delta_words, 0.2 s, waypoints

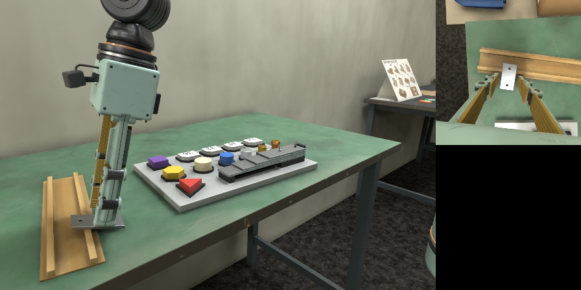R -199 257 471, -22 97 -12, -46 0 89, 58. Base. Camera 1153, 0 31 95, 100 0 0

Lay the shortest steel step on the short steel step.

R down 9 tipaway 0 B500500500
